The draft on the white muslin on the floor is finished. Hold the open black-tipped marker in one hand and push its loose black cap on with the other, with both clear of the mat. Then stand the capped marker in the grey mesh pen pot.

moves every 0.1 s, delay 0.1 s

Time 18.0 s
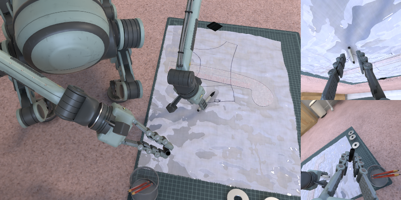C551 R510651334583554486450560438011e388596385 L546697405536588532423508563034e534587449

L506515503502499499500
L505513505
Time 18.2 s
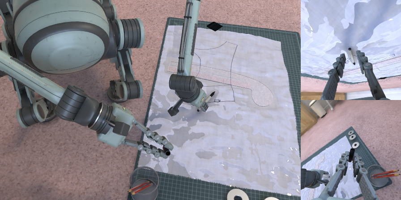C551 R510651334583554486450560438011e388596385 L547700405536587535422507563034e532589446

L504510504
L503507503
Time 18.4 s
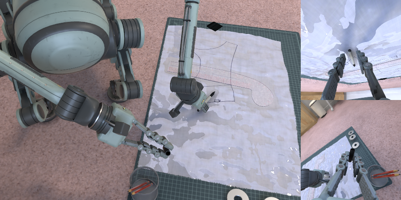C551 R510651334583554486450560438011e388596385 L548703406536586535422507562034e530590445

L502504501
hold
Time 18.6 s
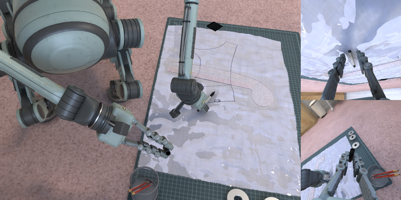C551 R510651334583554486450561438011e388596385 L549704406536586535422507562034e529590444

hold
L501501501500500500466
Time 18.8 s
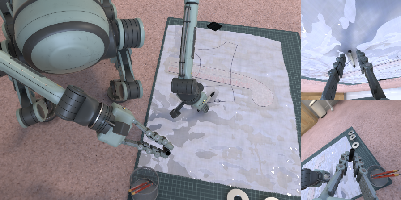C551 R510651334583554486450561438011e388596385 L549704406536586535422507562034e529590444

L501500501
hold
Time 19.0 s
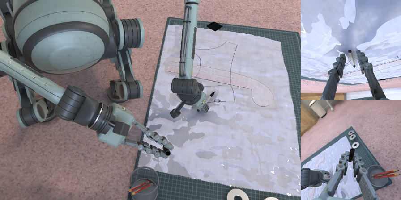C551 R510651334583554486450560438011e388596385 L549704406535586536422506562034e529590444

L501500501
hold
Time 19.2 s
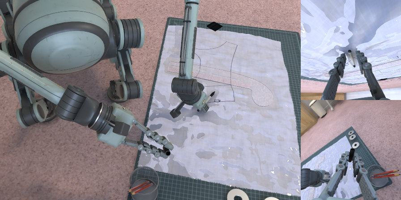C551 R510651334583554486450560438011e388596385 L549704407536586536422507562027e529590444

hold
hold
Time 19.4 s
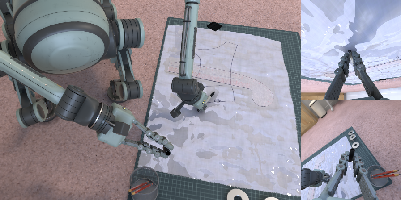C551 R510651334583554486450560438011e388596385 L549704407536586535422507562010e529590444

hold
hold
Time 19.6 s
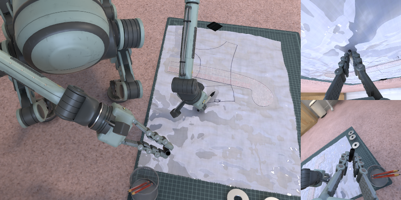C551 R510651334583554486450560438011e388596385 L549704407536586535422507562009e529590444

R498500500499500500500e496498495 L498488498
R497501500498500500500e493498493 L496477495
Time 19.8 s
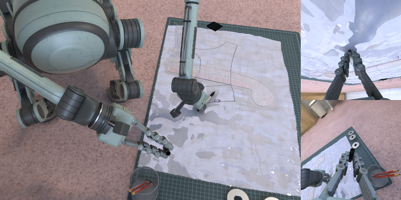C551 R510651334583554486450560438011e388596385 L549703407536586535422507562009e529590444

R494503499497499500500 L493471490498499502500
R492504500497498501500 L489470485497498504500
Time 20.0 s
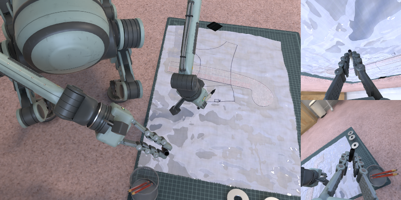C551 R509651334583554485450559437011e386596383 L548697405536587534422507562009e532588447

R490504499496498501500 L486471476495496507500
R490505499496498501500e489497494 L483473468492495510500
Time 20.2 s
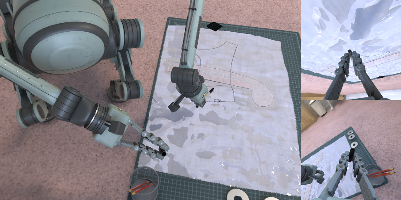C551 R507652334583554485450557435011e385596382 L545690401532589532421506561009e536586449

R490505500496498500500 L481472464490494512500
R489505499496498500500 L480471463489494512500
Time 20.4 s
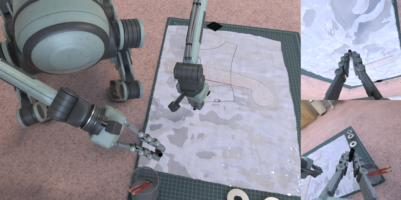C551 R505653334583554484451554432011e382595381 L541684393523594527418504557009e538585450

R490505499496498501500 L479471462489494512500
R490505499496498501500e490496494 L480471462490494512500
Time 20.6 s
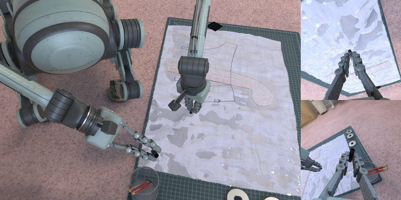C551 R502654334583554483452552430011e380595381 L536678385513597519415501553009e540583450

R490505500496498501500e490496493 L480471462490494512500
R489505499495498501500 L480471462489494512500
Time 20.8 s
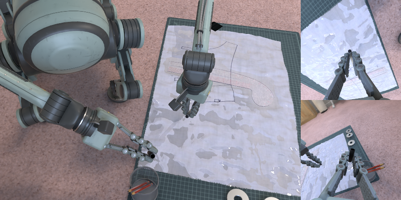C551 R500656334582554483453549427011e378594380 L532671376503599512413497549009e540582449

R490504499495498500500 L480471462489493512500
R490504498496499500500 L480471462489493513500
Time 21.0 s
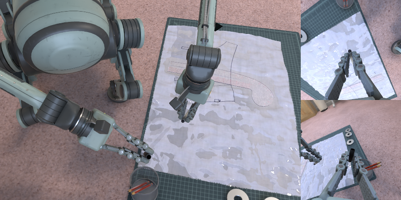C551 R498657333582554482454546425011e376594379 L527664368494600503411493545009e541582448

R490505499496498501500 L480471462489494513500
R490505499496498501500 L480470462489494512500
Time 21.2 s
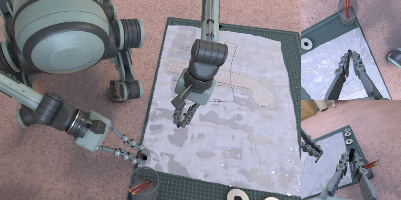C551 R495657333583553481454544423011e374593378 L523658359484598495410487541009e540582447

R489505498496498501500 L480470462489494512500
R490505500496498501500 L480471463489494512500
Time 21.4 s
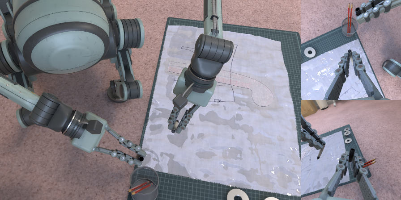C551 R493659333582553481455541421011e372593378 L518651351475596485409482538009e539583445

R490505499495498501500 L480471463489494512500
R490505499496498501500 L481470462489494512500
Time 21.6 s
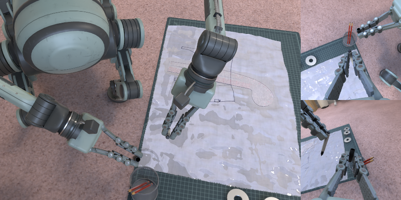C551 R491660333582553480456538419011e370592377 L514644342467592476409477535009e538584442

R491504499496498500500 L480470462489494512500
R491504500496499500500 L480470463489494512500
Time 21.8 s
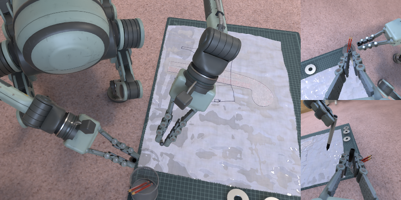C551 R489661332582553480457535417011e369592376 L510637334460586467410471534009e536585440

R493503500497499501500 L482472464490494511500
R497502500 L483475468491494510500
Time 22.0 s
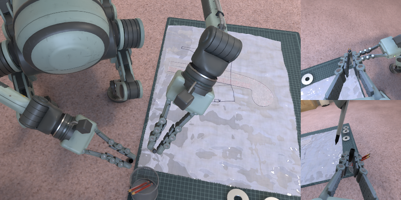C551 R487662332582553479458532415011e367591376 L505631326454579459412466532009e533586437

L486487480493496508500
L490500492495497505500
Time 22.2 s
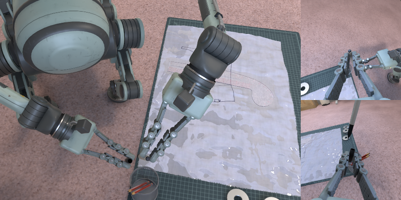C551 R486662332582553479458532415011e366591375 L502626319451573452413461531009e531587434

L494508500
L496509504
